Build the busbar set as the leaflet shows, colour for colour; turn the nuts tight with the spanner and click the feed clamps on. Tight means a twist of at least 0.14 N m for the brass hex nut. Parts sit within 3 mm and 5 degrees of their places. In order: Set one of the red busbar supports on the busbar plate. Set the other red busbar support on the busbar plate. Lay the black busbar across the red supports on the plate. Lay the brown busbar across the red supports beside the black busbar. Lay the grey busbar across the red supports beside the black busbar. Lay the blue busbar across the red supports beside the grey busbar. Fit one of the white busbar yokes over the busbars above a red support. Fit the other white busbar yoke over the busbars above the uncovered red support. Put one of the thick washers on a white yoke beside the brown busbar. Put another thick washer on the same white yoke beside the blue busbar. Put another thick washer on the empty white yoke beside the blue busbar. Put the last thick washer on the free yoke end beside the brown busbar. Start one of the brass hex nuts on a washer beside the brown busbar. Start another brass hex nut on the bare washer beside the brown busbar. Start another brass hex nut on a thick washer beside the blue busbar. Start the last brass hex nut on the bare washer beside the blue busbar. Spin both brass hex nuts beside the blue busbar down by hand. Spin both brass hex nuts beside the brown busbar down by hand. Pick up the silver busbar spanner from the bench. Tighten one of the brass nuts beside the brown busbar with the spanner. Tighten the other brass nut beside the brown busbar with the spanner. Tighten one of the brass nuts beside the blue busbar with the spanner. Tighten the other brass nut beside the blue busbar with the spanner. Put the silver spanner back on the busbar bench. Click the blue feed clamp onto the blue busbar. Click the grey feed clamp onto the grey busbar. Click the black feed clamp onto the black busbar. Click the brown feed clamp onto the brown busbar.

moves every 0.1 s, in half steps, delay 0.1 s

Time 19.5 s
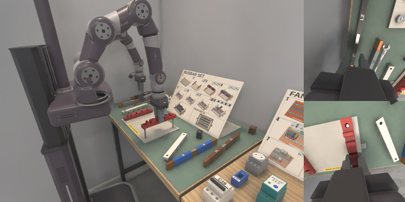C522 R503602439499600500552500414023e487477431 L472608578499600500549500413030e446493547

hold
R498520499 L522506511
R498542499 L544514522500498500500
R501552498 L548526522
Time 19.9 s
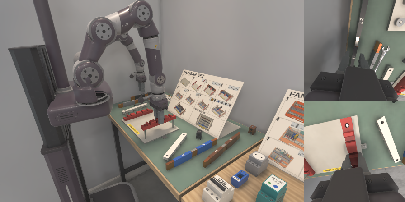C522 R503607439499600500552500414023e489481432 L477610580499600499550500413030e449497548

R501552498 L539534518
R500546497 L520534510
R498536499 L503532502
R498520499 L500528500
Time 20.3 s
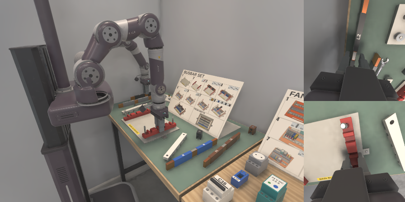C522 R503618439500600500552500414023e495491435 L482619583499600499550500414030e452506550

R498504499500500500513 L498524499
L500514497
hold
R498500496
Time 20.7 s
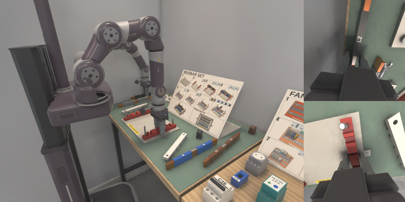C522 R503618439500600500552500414036e495492435 L482622583499600499550500414030e453509551

L497496498500500500470
hold
hold
hold
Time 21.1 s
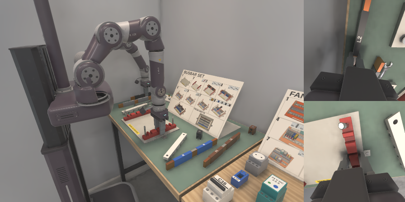C522 R503619439499600500552500414036e495492435 L482621583499600499550500414009e453509551

R498494499
R498472499
R502448497500500500494
R520444482
R541452463500498500500
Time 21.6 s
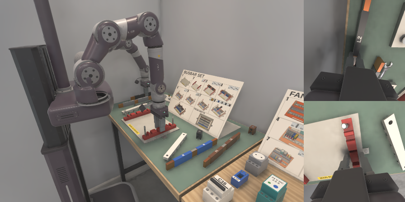C522 R504611438500600500552500414030e492484431 L482621583499600499550500413009e453509551

R565470444500496500500 L500490497
R585488430500494500500 L499478494
R592496424500494500500 L500452476501510498500
R592496421498494499500 L502432450501520498500
